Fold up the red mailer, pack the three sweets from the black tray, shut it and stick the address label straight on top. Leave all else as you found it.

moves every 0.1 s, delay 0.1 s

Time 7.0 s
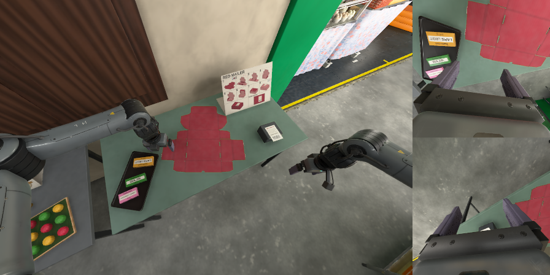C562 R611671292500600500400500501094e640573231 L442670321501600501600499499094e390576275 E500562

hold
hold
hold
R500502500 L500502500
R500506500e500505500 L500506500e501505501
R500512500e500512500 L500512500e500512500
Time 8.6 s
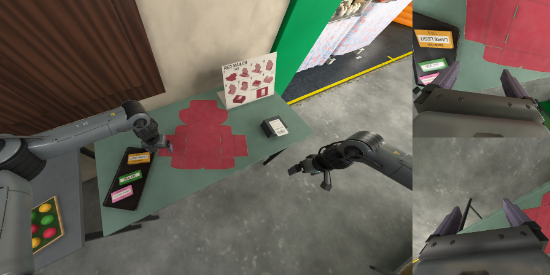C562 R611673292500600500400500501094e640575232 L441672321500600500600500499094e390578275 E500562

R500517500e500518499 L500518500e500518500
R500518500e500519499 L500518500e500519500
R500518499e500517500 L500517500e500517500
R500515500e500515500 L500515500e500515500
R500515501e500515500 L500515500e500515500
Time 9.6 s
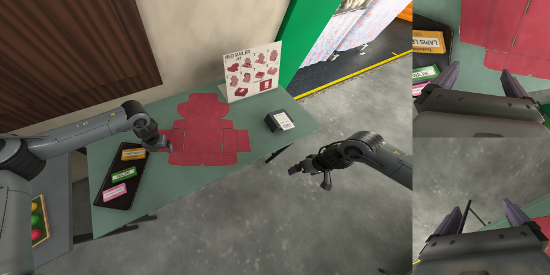C562 R611673292500600500400500501094e640575231 L441672321500600500600500499094e390578275 E500562

R500514500e500515500 L500514500e500514501
R500513500e501517499 L500513500e500516501
R500509500e501515498 L500510500e499514500
R500504500
hold
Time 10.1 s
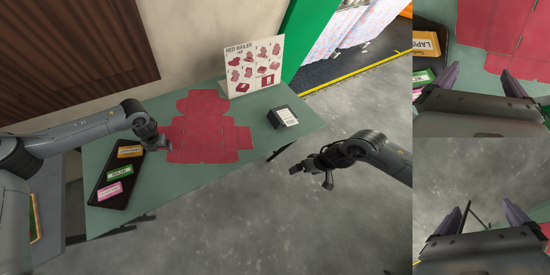C562 R611670292500600500400500501094e640572231 L441669321500600500600500499094e389575275 E500562

hold
hold
hold
R500501500500483500500 L500512500499500500460
R498499500500469500460 L499524500499500500460
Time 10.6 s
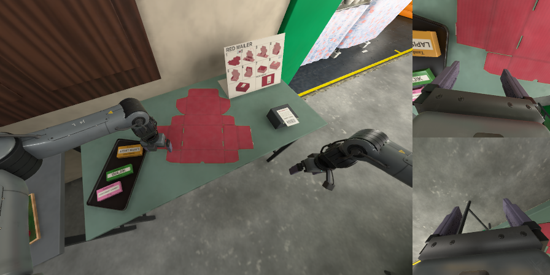C562 R611670292500600500400500490094e640572231 L441671321500600500600500499094e390576276 E500562

R488492503500472500460 L499527499500500500460
R475485506500481500460 L499523500
R464482510500483500500 L499514501500500500460
R459484512500482500500 L499504501500499500460
R456489512500482500462e484490532 L500500500500500500460
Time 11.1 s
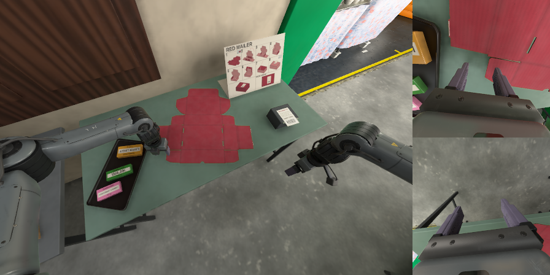C562 R597663296500600501414500450072e637570240 L441681321500600499600500500041e392581276 E500562

R455495511499482500500 L500500500500500500460
R454498512500482500500 L500500500
R454499512500482500500
R455500512500482500500
R455501512500482501500
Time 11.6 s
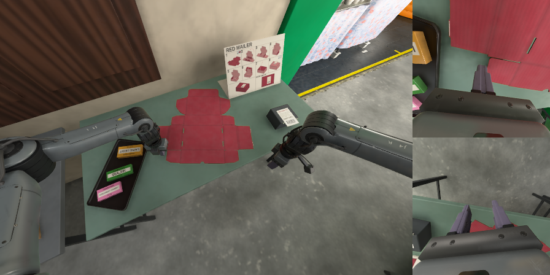C562 R572662302501600500436501423048e624568259 L441681321500600499600500500000e392582276 E500562

R454500512500482501500e469495531
R454500512500482500500e463486532
R455500512500482500500e462486529
R455500512500482500500
R455500511500482500500
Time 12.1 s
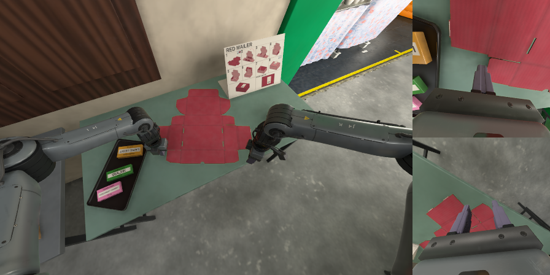C562 R547662309500600500466500406048e604563276 L441681321500600499600500500000e392581276 E500562

R454500512500482501500
R454502512500481501500
R455504512500481500500
R458513511500482500500e458503514
R462523510500482500500
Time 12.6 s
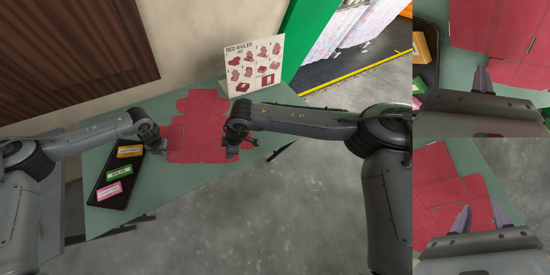C562 R522664316500600499501499400048e581565286 L441681321500600499600500500000e392581276 E500562

R470532508501482500500
R476537506501482500500
R483536504500484500500
R487531503500488501500
R493522503501493501500
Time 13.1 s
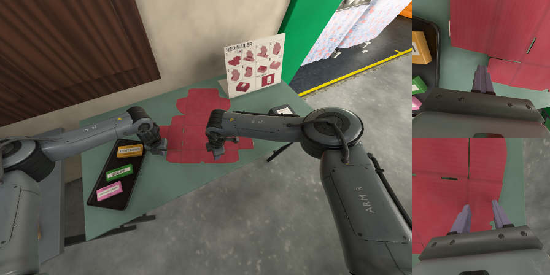C562 R509682319500600499532499405048e565575289 L441680321500600499600500500000e392581276 E500562

R498513501
R500510500
R501509500
R501509500
hold
hold
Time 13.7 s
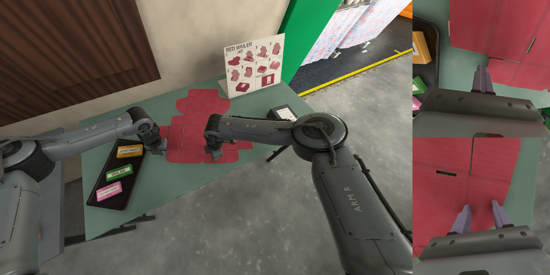C562 R508686319500600500534500406048e563578288 L441681321500600499600500500000e392581276 E500562

hold
hold
hold
L499499499
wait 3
L499512500
R501508500 L499523500
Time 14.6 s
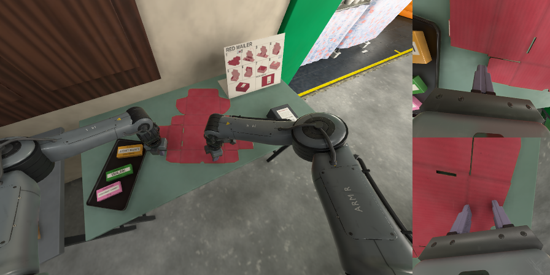C562 R508686319500600500534500406048e563577288 L441681321500600500600500500000e392582276 E500562

L504518499
L509505499501500500500
L508499499
L507494499
L505488500
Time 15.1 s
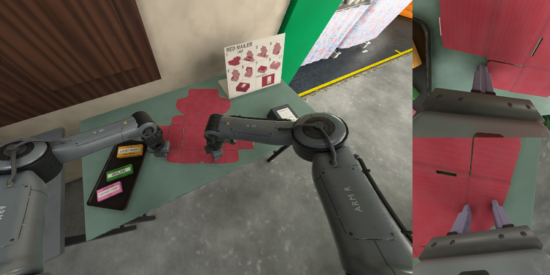C562 R508686319500600500534500406048e564577288 L442686320499600500600501500000e394584277 E500562

L507484500500501498500
L510481500500501491500
L514480500500500484500
R500508499500500500500 L517481499500500481500
L521483499500500480500
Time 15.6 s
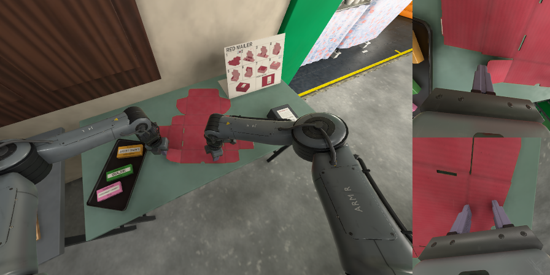C562 R509686320500600500534500406048e564577288 L445677320513599500599487500000e386582272 E500562

L526486499500500480500
L530488499500500481500e491505492
L538494499500500485500e501505500
L543502499500500491500e511511507
L543515499500500499500e523513516
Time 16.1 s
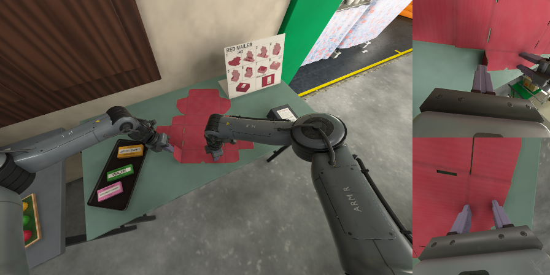C562 R509686320500600500534500406048e563578288 L460670320543590500590457500000e384585270 E500562

L536518499500500506500
L525525499500500511500
L517530499500500512500
L508525499500500510500
L502516499500500508500
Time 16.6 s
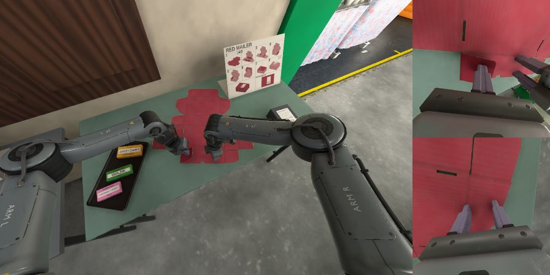C562 R508686320500600500534500406048e563578288 L476683320530595499595470499000e401590280 E500562

L499498499500500507500
L499481499500500507540
L499466500500500508540
L497460500500500510540e512470509
L487463499500500510540e508464508
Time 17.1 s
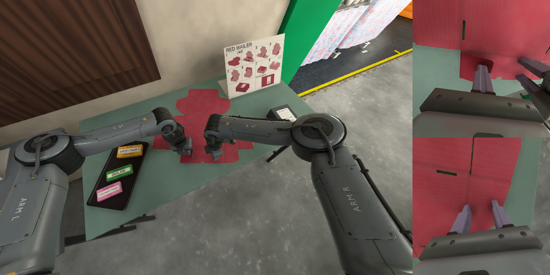C562 R508686320500600500534500406048e563578288 L476674320515599500599485499000e407581284 E500562

L476471499500500510540e501462503
L471484499500500508528e497469499
L474495499500500506500e497480498
L484501499e500489499
L494501500499500501500e501496500
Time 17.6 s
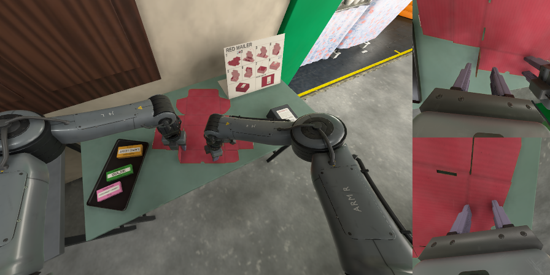C562 R508686320500600500534500406048e563578288 L464664320500600500600500500044e406567284 E500562

hold
hold
L500500499
hold
L500501499
L500501498
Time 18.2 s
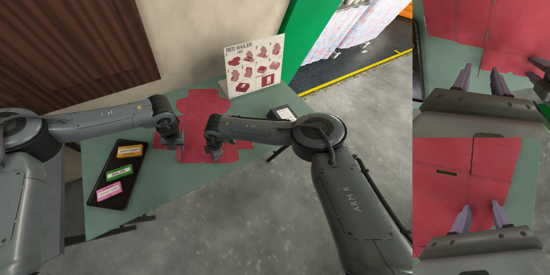C562 R508686320500600500534500406048e563578288 L463664320500600500600500499044e406566284 E500562

hold
L499501499
hold
hold
L500519500
L500538501500500500478
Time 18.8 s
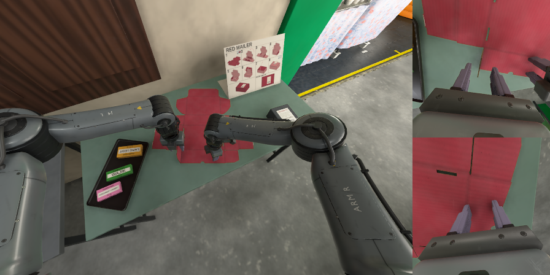C562 R508686320500600500534500406048e563578288 L463667320500600500600500500044e407569284 E500562

L500543499
L500536500
L500522499
hold
hold
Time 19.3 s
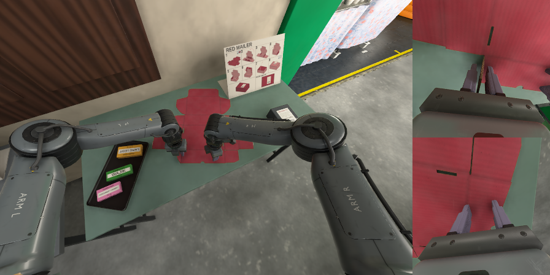C562 R508686320500600500534500406048e563578288 L464683320500600500600500499022e410578285 E500562

L499500500500500500478
hold
hold
hold
R500505498
R501493498500499500500 L498500499
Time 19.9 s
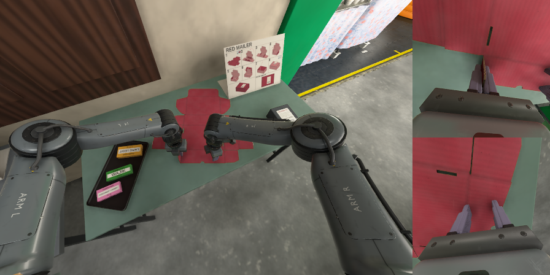C562 R508686320500600500534500406048e563578288 L464683320501600500600499499007e410578285 E500562

R501479498500497500460
R504469498500491500460
R509467497500485500460 L501499499
R515471493500483500500 L505499494
R521478489499482500500 L510500487500499500500
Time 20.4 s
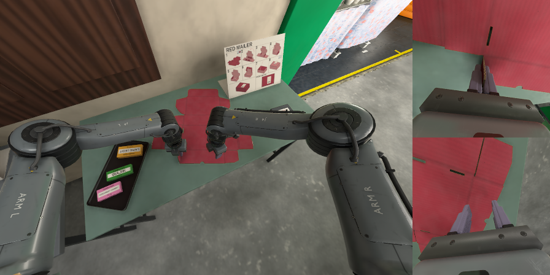C562 R512671318500600500552501415033e570567288 L464682319500600500600500500006e410577285 E500562

R527486487499482500467 L515501478500498500500
R531491486500483500500 L517501471500498500500
R532494485500483500500 L513500467
R531496485500482500500 L506500467500501500500
R530496486500482500500 L498501474500502500500e494498498
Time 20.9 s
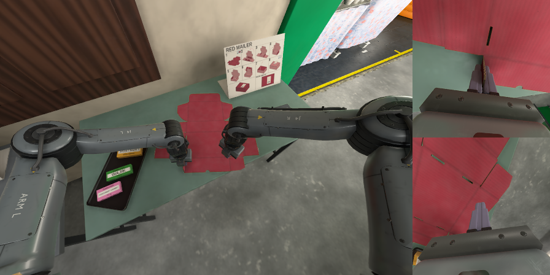C562 R528666310500600500578501437000e587560283 L471682304500600500600500502006e408579284 E500562

R531495485499483500500 L493502483500503500500
R531495486500483500500e527488486 L495503492
R531498486500482500500 L498504497
R531504486500482499500
R528511486500483499500e523506488
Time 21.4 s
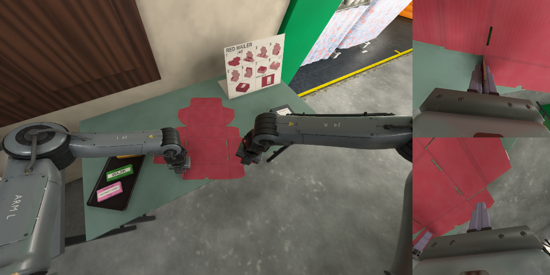C562 R546665302500600500594500467000e602555275 L469683299500600500600500500006e406578284 E500562

R520521489499483500500e520522492
R512529493499483500500e515532496
R506531496500484500500
R502528498500486500500e500522502
R500517499500492500500
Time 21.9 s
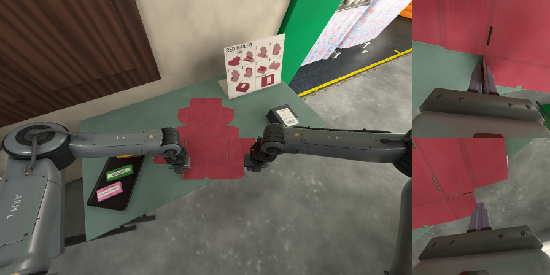C562 R552679299500600500600500497000e608568274 L469683299500600500600500500006e406578284 E500562

hold
hold
R500500499500500500500
R500502499
R500514501500499500500
R499525502
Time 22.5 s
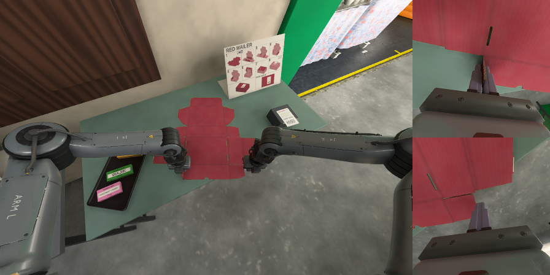C562 R552683299500600500600500500000e607571274 L469683299500600500600500500006e406578284 E500562

R495519500
R491506499
R493496500
R494492500
R494487500
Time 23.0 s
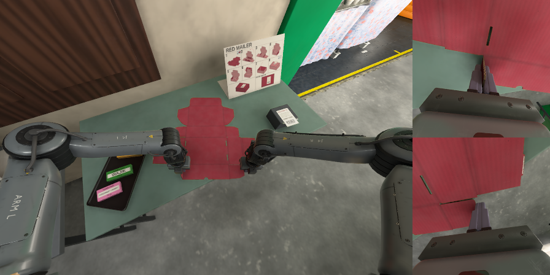C562 R550686300501600500600499500000e604573276 L469683299500600500600500500007e406578284 E500562

R493484499500500502500
R490482499500500509500
R486481499500500516500
R484481499500500519500
R481482499500500520500
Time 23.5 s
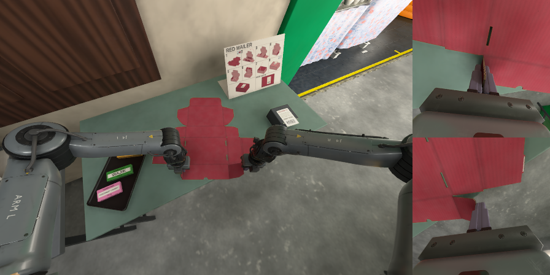C562 R546677300483599500599517500000e614571269 L468683299499600500600501500007e406578284 E500562

R476485499500500520500e521501483
R472487499500500518500e513505489
R467491499500500514500e502508497
R462498499500500509500e490510509
R462507499500500501500e475509522
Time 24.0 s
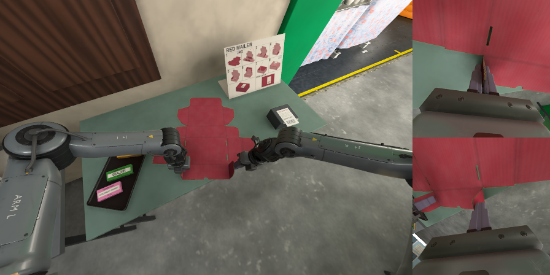C562 R529671300456590500590544500000e617574266 L469683299499600500600501500007e406578284 E500562

R466517499500500494500e464507528
R474526499500500489500
R483530499500500488500
R493526499500500489500
R499517501500500492500
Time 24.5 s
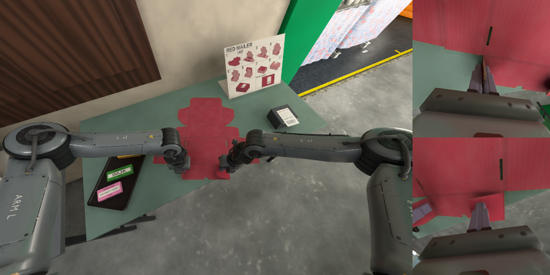C562 R516684300472596500596528500000e597579280 L469683299500600500600500500007e407578284 E500562

R502502514501500494500
R504492529501500495500
R508487541500500496500
R512485542500500496500
R519489541500500495500e486486506
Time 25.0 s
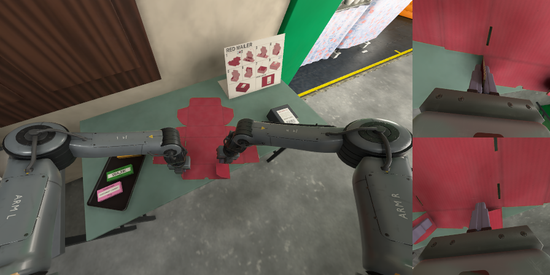C562 R519680315481598500598519500000e589575284 L469683299500600500600500500007e406578284 E500562

R525493539500500495500
R528496539501500495500
R530498538501500495500
R529498537500500495500
R530499537500500495500
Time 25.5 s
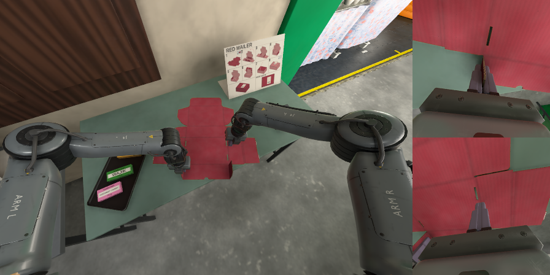C562 R535678337491600500600509501000e582572286 L469683299500600500600500500007e406579284 E500562

R530502536500500495500
R531506534501500495500
R529512528501500495500
R526517520500500496500e478527501
R516520510e484529500
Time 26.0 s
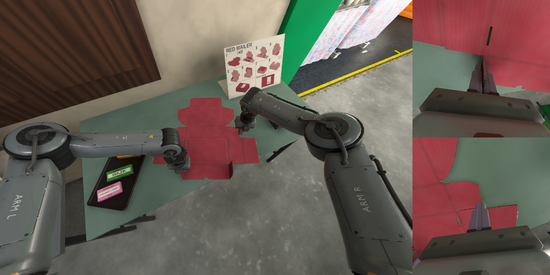C562 R550682354499600500600501501000e569580288 L469683299500600500600500500007e406578284 E500562

R505521502
R495513500501501499500
R488504499
R489499499
R493495498
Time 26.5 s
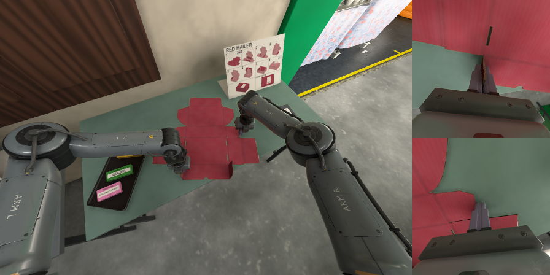C562 R550687355501600501600499500000e564585287 L468683299499600500600501500007e406578284 E500562

R493489497
R492486497499499502500
R489484497499499509500
R486483497499500516500
R484483497499500519500
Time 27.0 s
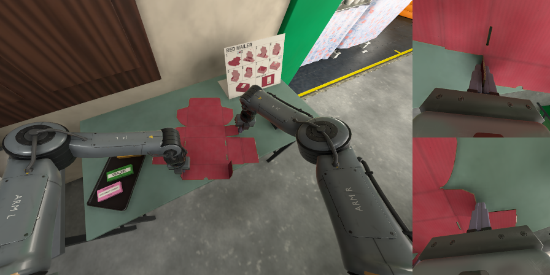C562 R547679355490600501600510500000e572580287 L468683299499600500600501500007e406578284 E500562

R480484497499500520500
R474485497499500520500
R469487496500499519500
R462493497503499515500
R457501498507499509500
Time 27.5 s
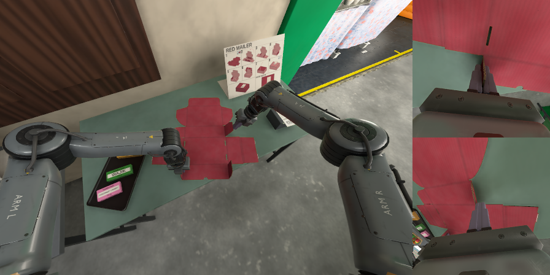C562 R534669355459591503591541501000e584579285 L468683299499600500600501501007e406578284 E500562

R457514498508499501500
R463516501509500495500
R474524501506501490500
R483529500502502488500
R491525500500502490500
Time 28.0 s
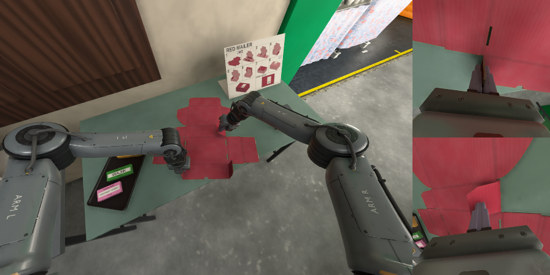C562 R517681355469594513595531505000e574585286 L469683299500600500600500500007e406578284 E500562

R498516499500502492500 L501504500500501500518
R502497499499501493500
R502482498497500493540
R501467499496500492540
R503460499495501490540
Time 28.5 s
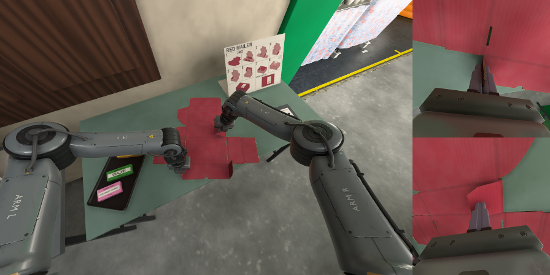C562 R516676355483598510599517503000e564581288 L469683299500600500600500500013e407579284 E500562

R514463499494501490540
R523471499494501491538 L500498504
R528484499495501492500 L500491519
R526499498496500493500 L499483535
R515520499 L495481545
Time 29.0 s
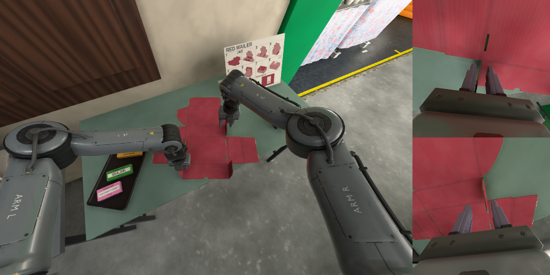C562 R528664354499600500600501500044e557573289 L469680307500600500600500499025e408576284 E500562

R504537500500500499478 L491485548500500500476
R500543499 L485492548
R500538500500500500460 L480498547
R500522501500500500460 L478501548
L477503548
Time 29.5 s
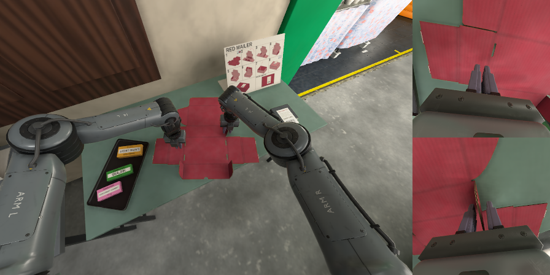C562 R529683354500600500600500500011e549586287 L460676334500600499600500499000e414574287 E500562

R501500501 L476506546501499500500
L474509542
L474512532
L477513521
L486509511
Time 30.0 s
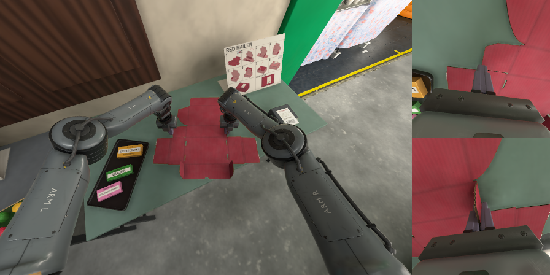C562 R529683354500600500600500500006e549586287 L447681353500600500600500500000e426581288 E500562

hold
hold
hold
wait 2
L500500501
hold
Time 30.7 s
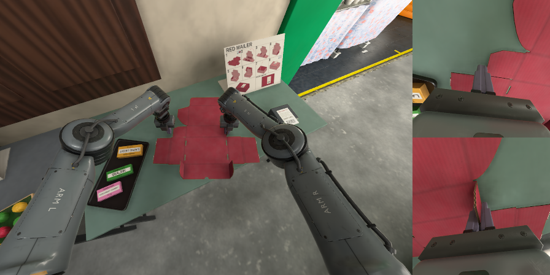C562 R529683354500600500600500500006e549586287 L446682354500600500600500500000e427582288 E500562

hold
hold
R500501500 L500512500
R500503500 L500521500
L506516499
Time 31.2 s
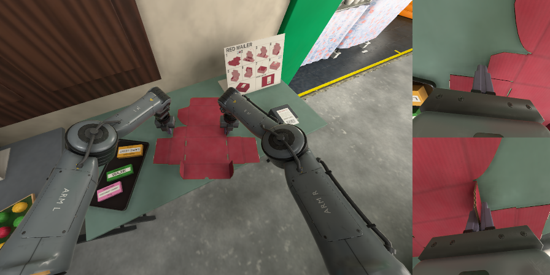C562 R529683354500600500600500501006e549587287 L446686354500600500600500500000e430586288 E500562

L510504500
L509499499
L506495499
L505489500
L506484500500500498500
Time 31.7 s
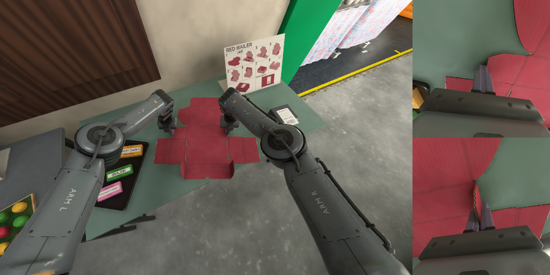C562 R530683354501600500600499500006e549587287 L448685354499600500600501500000e431585288 E500562

L509482500500500491500
L512481499500500484500
L516481499500500481500
L520483499500501480500
L525485499500501480500
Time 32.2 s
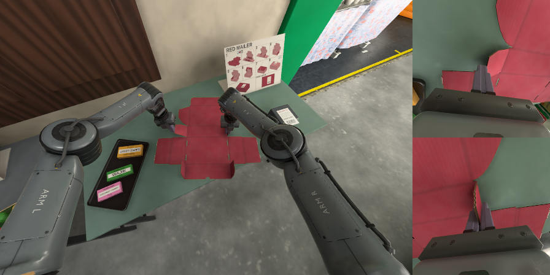C562 R530683354501600500600499500007e549587287 L454675355524597500597476501000e417580287 E500562

L531487499501500481500
L537493500505500486500
L538496503509500492500e487504494
L538505503511500499500
L534515503511500506500
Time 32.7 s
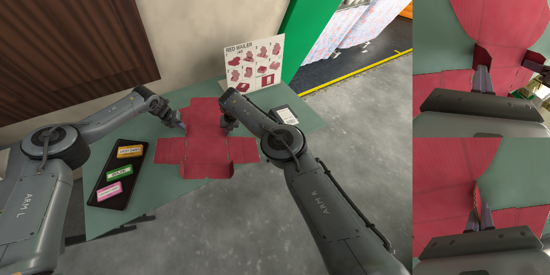C562 R529683354500600500600500500006e549587287 L473672355543590511590458496000e411583285 E500562

L527525501507499510500
L518530500502498512500
L508526500500498511500
L502514500500498508500
L498490499
